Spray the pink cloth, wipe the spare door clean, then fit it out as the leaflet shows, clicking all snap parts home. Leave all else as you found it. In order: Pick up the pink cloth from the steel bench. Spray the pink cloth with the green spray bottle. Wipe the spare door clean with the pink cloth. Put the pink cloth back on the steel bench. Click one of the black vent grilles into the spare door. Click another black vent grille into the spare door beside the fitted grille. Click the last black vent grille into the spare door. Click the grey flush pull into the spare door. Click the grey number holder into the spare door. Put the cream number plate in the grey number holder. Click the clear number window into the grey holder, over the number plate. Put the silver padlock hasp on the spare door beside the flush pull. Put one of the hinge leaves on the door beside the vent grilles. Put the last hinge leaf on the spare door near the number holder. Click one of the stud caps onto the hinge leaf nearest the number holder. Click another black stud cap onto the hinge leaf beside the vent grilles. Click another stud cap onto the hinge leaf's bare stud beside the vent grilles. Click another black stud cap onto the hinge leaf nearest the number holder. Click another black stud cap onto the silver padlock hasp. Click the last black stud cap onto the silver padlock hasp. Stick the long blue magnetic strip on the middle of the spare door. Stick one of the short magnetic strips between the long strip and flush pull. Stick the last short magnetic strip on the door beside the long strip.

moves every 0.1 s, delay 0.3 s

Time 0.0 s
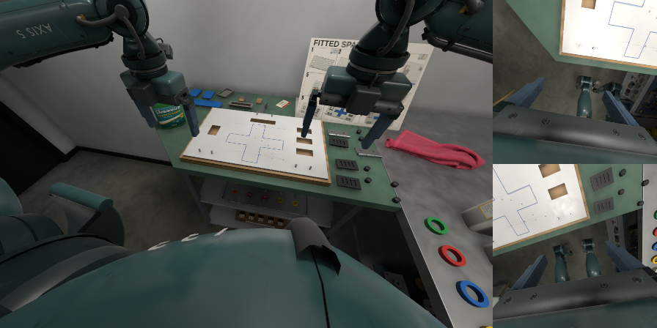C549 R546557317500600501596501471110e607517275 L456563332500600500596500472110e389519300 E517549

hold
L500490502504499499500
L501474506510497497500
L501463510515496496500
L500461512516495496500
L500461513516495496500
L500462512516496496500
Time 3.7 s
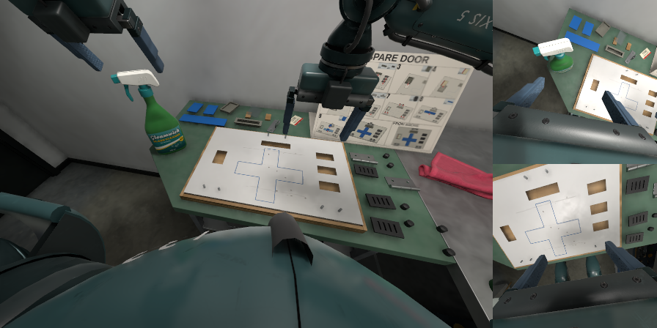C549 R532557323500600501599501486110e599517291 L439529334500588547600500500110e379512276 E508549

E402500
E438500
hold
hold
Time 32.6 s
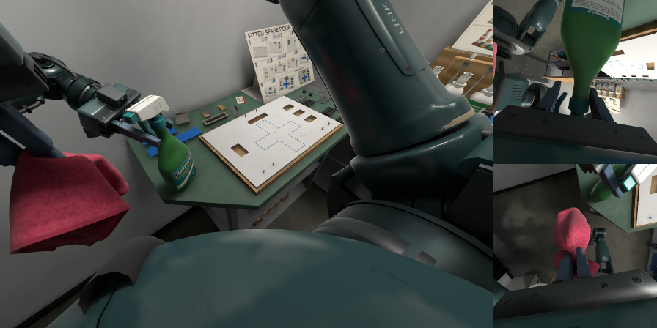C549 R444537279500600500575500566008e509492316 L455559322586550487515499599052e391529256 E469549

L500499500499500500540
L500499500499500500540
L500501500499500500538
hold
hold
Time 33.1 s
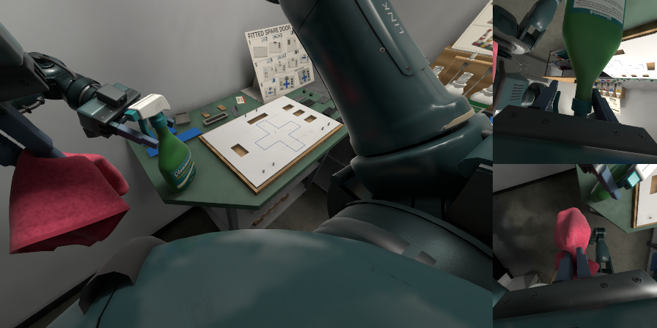C549 R444537279500600500575500566008e509492316 L455559322586550487515499599071e391529256 E469549

hold
hold
L497500500
L487500502
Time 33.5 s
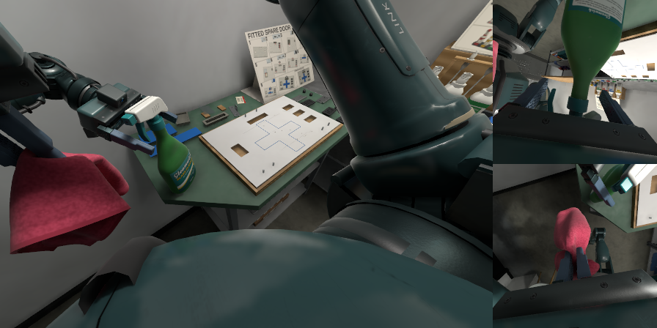C549 R444537279500600500575500566008e509492316 L455559322586550487515500599105e391529256 E469549

L476499504
L471500505
L471500505
L472500505
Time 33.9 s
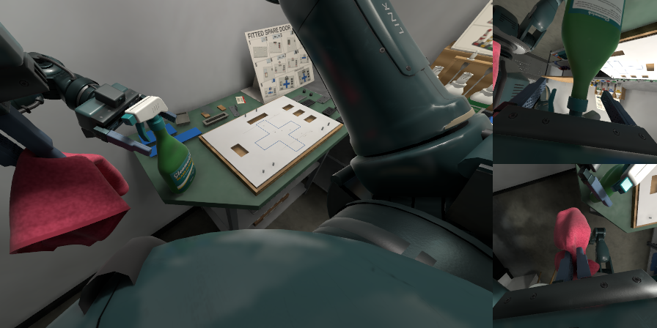C549 R444537279500600500575500566008e509492316 L452559323586550487515500599105e391530256 E469549

L472498503501501502500
L475491499502504508500
L477483495503507514500
R500499500 L476482491504508517500
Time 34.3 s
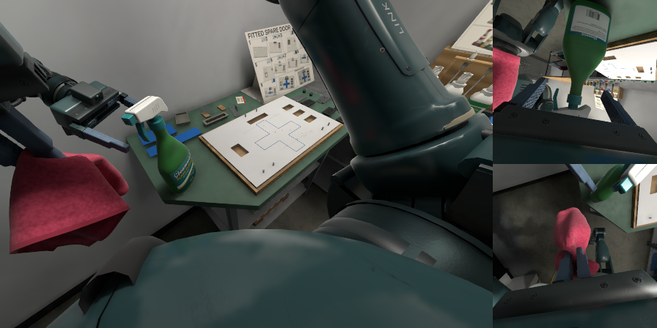C549 R444537279500600500575500566008e509492316 L441559324586550487515500599105e391531256 E469549

L472485489504508517500e504473497
L470487487504508517500
L471488485505508517500
L472489483506508517500
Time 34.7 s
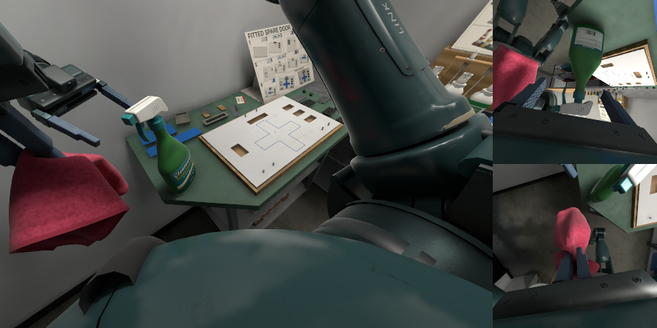C549 R444537279500600500575500566008e509492316 L430553323575564483523499597105e393523257 E469549

L472490482506508516500
L472490481506508516500
L474490481507509516500
L475489479508509516500e490482473
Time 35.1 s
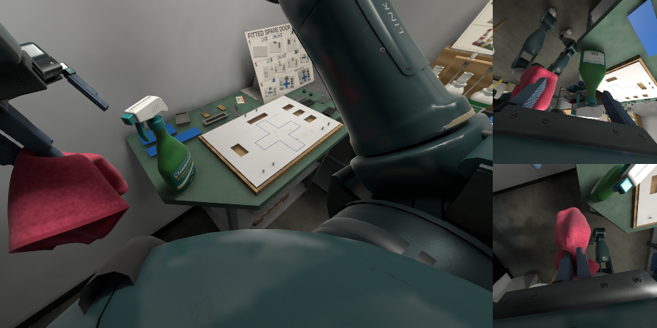C549 R444536279500600500575500566008e509492316 L418548316555581480534500594105e393514253 E469549

R500500500500499500500 L476489478508508515500e490482470
L478490477508508515500
L479490477509508515500
L481490476509508514500
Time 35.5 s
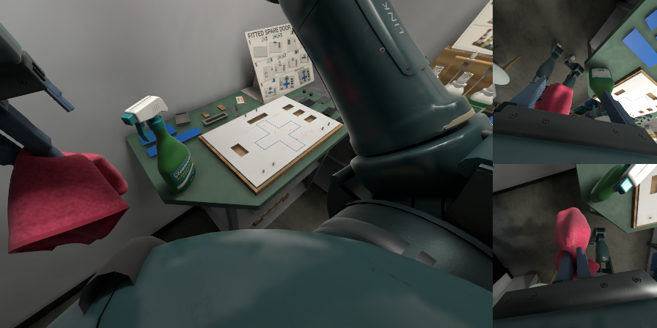C549 R444536279500600500575500566008e509492316 L406544308531594484546500589105e389506243 E469549

L482490474510508514500
L484490473510508514500
L486490474510508513500
L487490474511508513500
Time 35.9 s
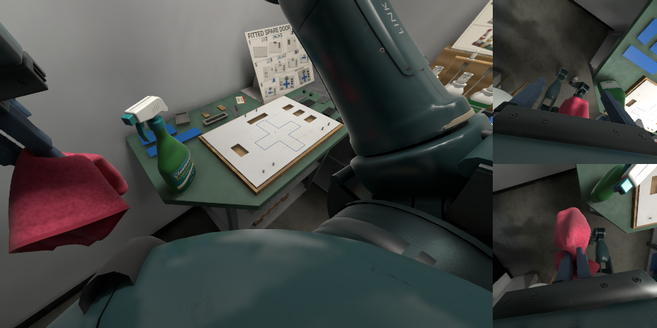C549 R444537279500600500575500566008e509492316 L397539298509599494556500583105e384502228 E469549

L489490473511508513500e494505457
L491490472511508512500
L493490472511508512500
L495490472513508512500
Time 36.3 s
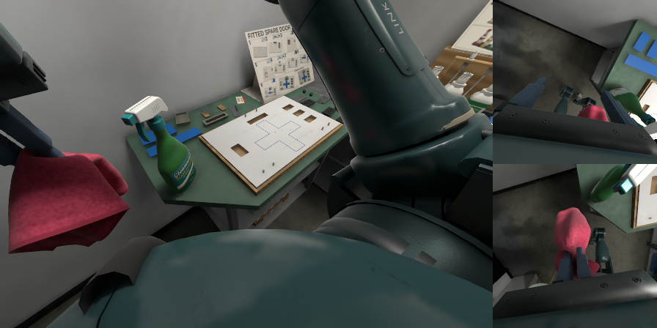C549 R444537279500600500575500566008e509492316 L391535287489599510566500575105e380502211 E469549

R500497500 L497491475512507510500
R499485501 L498495485506504506500
R498473502 L499498495
R498468503
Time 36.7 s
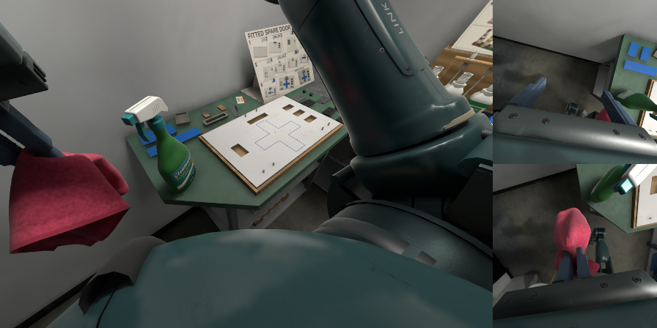C549 R444537279500600500575500566008e509492316 L388530273472590533576500566105e378510189 E469549

R498468502
R498468501
R498468502e501483482
R498468502e503480479
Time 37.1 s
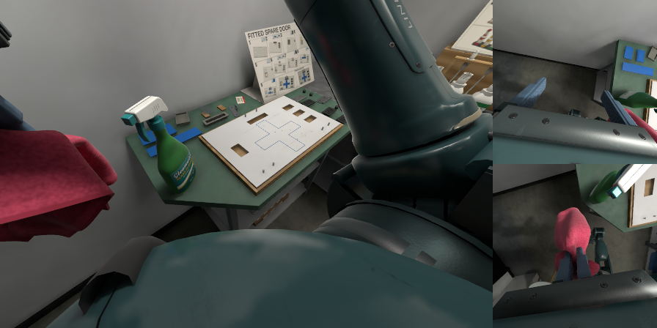C549 R443526280500600500575500566008e508488312 L387529271470588536577500564105e378511187 E469549

R498471502e502483479
R499483501e501491488
Re500497496
R500500500
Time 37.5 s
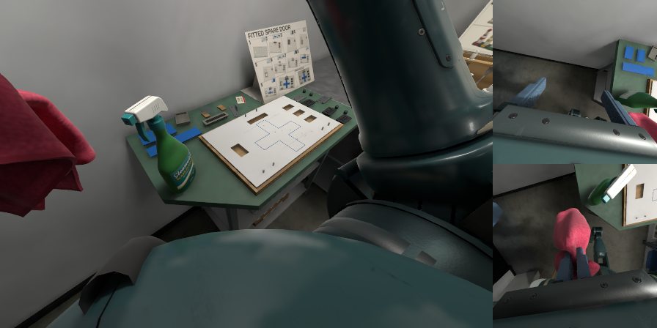C549 R442513281500600500575500566008e509483306 L387529271470588536577501564105e378511187 E469549

hold
hold
hold
hold
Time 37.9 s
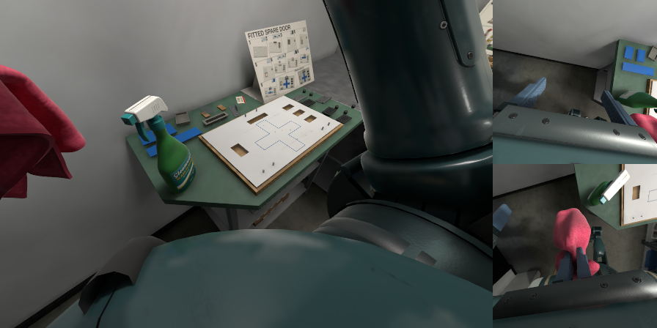C549 R442509281500600500575500567008e509480303 L387529271470588536577501564105e378511187 E469549

B500498501
B500496502
B499493503
B499490504
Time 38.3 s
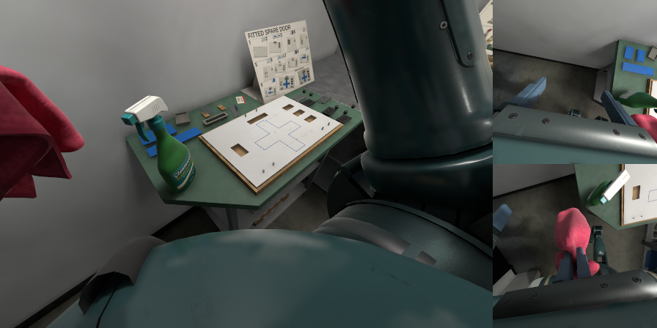C549 R442509281500600500575500567008e509480303 L387529271470588536577500564105e378511187 E469549

B499487505
B498484506
B498481507
B498479508
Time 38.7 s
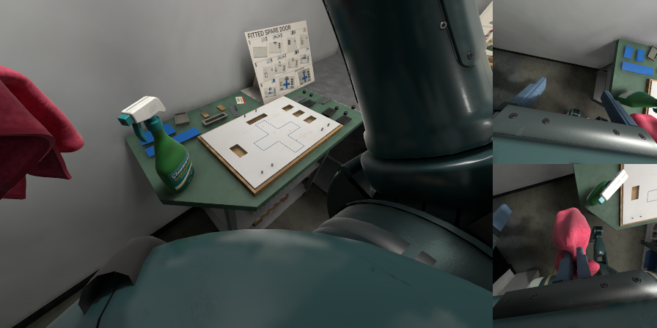C549 R442509281500600501575500566008e509480303 L387529271470588536577500564105e378511188 E469549

B498477509
B498474510
B497472512
B497470513
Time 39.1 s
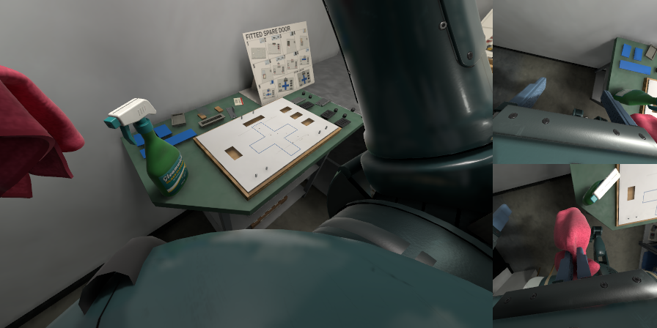C549 R442509281500600501575500566008e509480303 L387529271470588536577500564105e378511188 E469549

B497468513
B497466513
B497465514
B497464515
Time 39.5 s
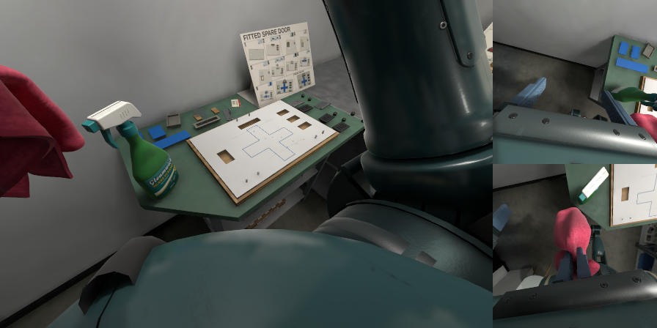C549 R442509281500600500575500566008e509480303 L387529271470588536577500564105e378511187 E469549

B497462515
B497461515
B496460516
B496460516
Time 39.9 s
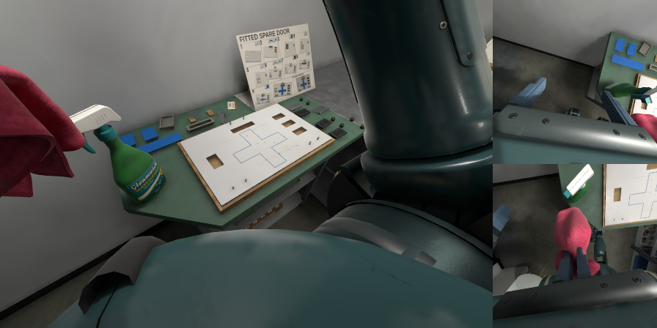C549 R442509281500600501575500566008e509480303 L387529271470588536577500564105e378511188 E469549

B496460516
B497460516
B497459517
B497460516
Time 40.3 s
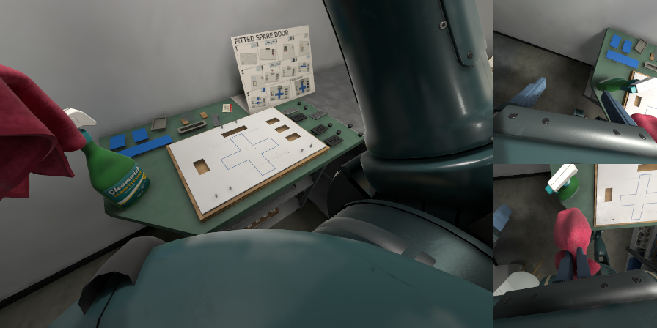C549 R442509281500600501575500566008e511480304 L387529271470588536577500564105e380511188 E469549

B496460516
B496461516
B497461516
B497462515
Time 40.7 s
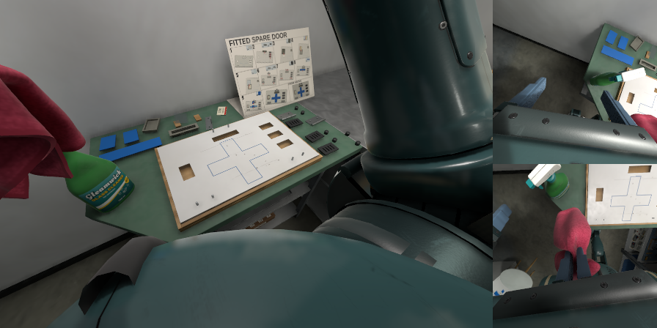C549 R442509281500600500575500566008e511480304 L387529271470588536577500564105e380511188 E469549

B497464514
B497466514
B497467513
B497468513
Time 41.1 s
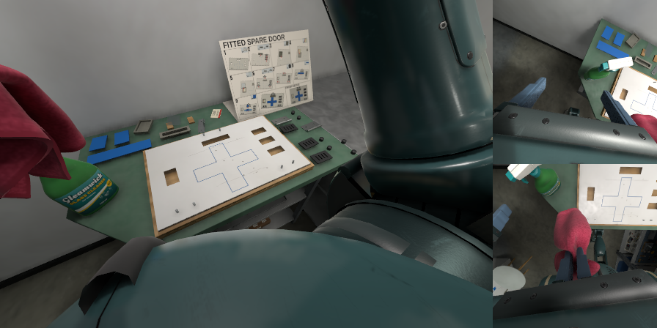C549 R442509281500600500575500566008e509480303 L387529271470588536577500564105e378511187 E469549

B497470512
B497473511
B498475510
B498477509
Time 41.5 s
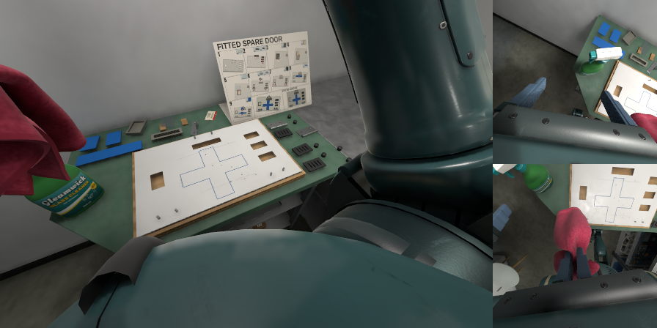C549 R442509281500600500575500566008e509480303 L387529271470588536577500564105e378511187 E469549

B498480508
B498483507
B499485506
B499488505
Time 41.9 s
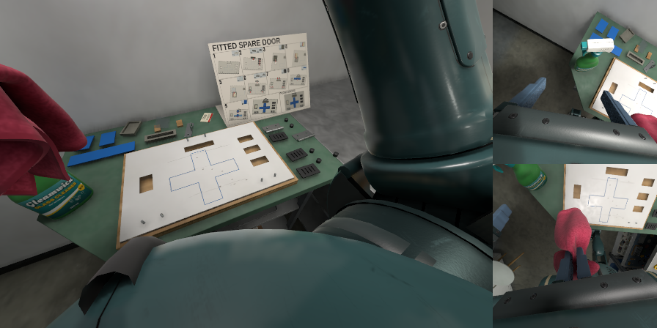C549 R442509281500600500575500566008e509480303 L387529271470588536577500564105e378511187 E469549

B499491504
B499494502
B500496501
hold
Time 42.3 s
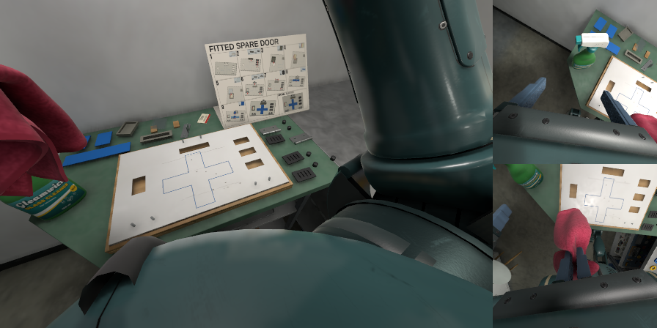C549 R442509281500600500575500566008e509480303 L387529271470588536577501564105e378511187 E469549

hold
hold
hold
hold
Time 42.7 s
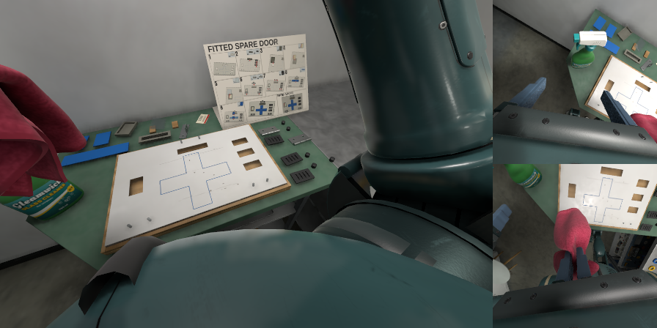C549 R442509281500600500575500566008e509480303 L387529271470588536577501564105e378511187 E469549

hold
hold
hold
hold
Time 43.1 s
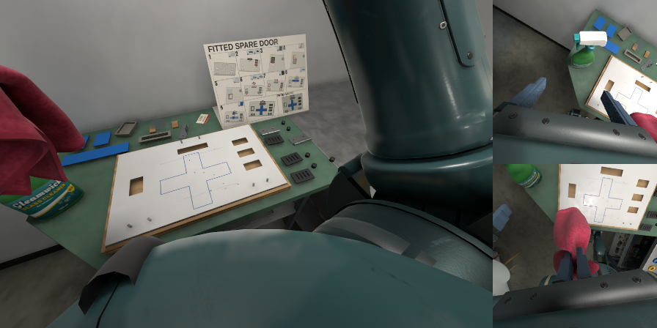C549 R442509281500600500575500566008e509480303 L387529271470588536577500564105e378511187 E469549

hold
hold
hold
hold
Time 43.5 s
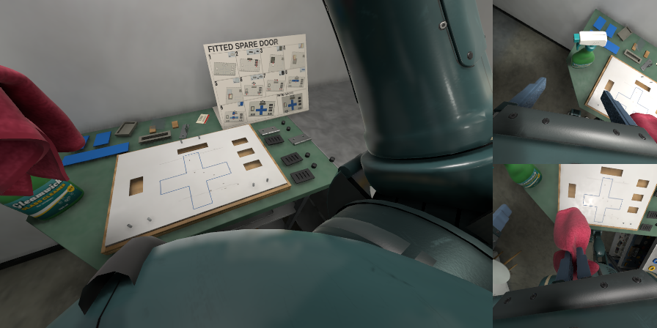C549 R442509281500600500575500566008e509480303 L387529271470588536577500564105e378511187 E469549

hold
hold
hold
hold
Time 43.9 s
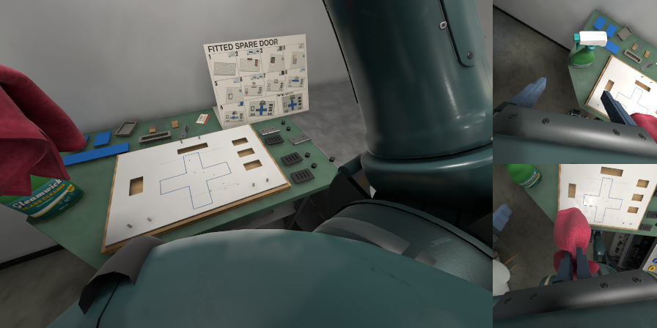C549 R442509281500600500575500566008e509480303 L387529271470588536577500564105e378511188 E469549

R495519505500503500500
R491538511500506500500
R488547514500507500500
R489546514500507500500
R489546512500507500500e497514512
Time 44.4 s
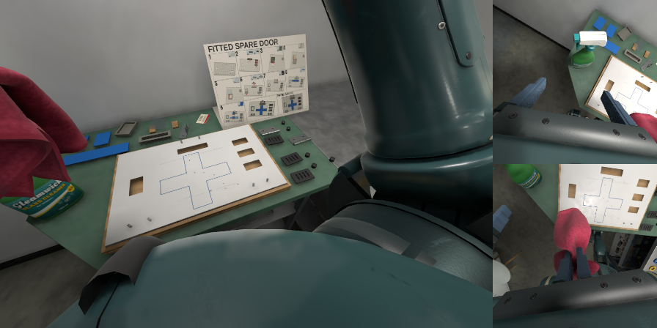C549 R441512282500600501576500565008e509481304 L387529271470588536577500564105e378511188 E469549

R489546512500507501500
R490547512500508501500
R490547511500508500500
R491547511500508500500
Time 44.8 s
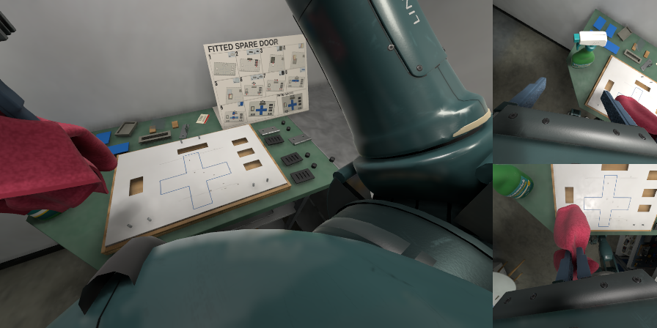C549 R436534288500600500583500556008e506490312 L387529271470588536577500564105e378511187 E469549

R492547509500508500500
R493547508500508500500e493517506
R495547506500508500500
R501544505
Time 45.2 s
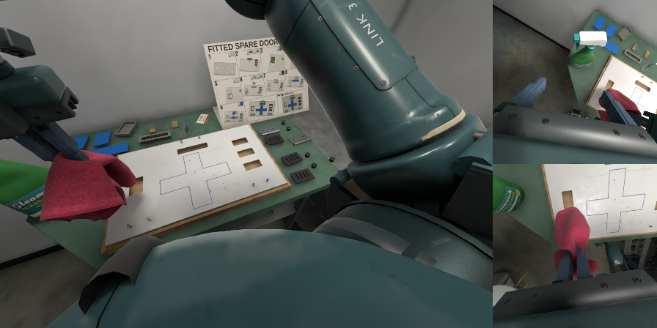C549 R432552292500600500588500547008e504496315 L387529271470588536577500564105e378511187 E469549

R506542504
R509540504
R509539503
R507536503e499512505
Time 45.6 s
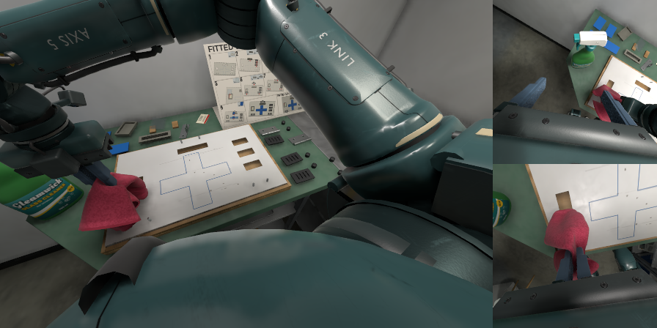C549 R430572295501600500592499538008e501504318 L387529271470588536577500564105e378511188 E469549

R505531502
R503524501
R501517500500501500500
R500509500
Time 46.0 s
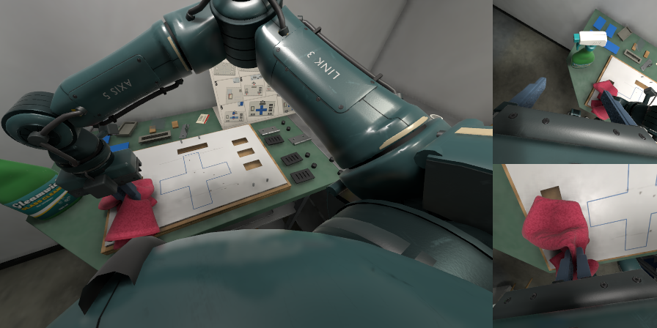C549 R434588297500600500592500538008e501511322 L387529271470588536577500564105e378511187 E469549

hold
R501503500500501500500
hold
hold
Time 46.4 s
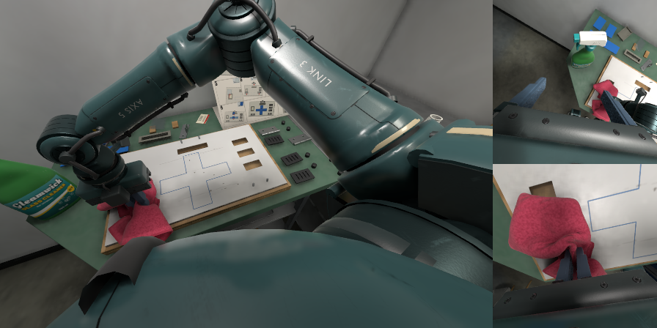C549 R434595297500600500592500538008e500514322 L387529271470588536577500564105e378511188 E469549

R518503507
R536504513
R549503515
R554503512
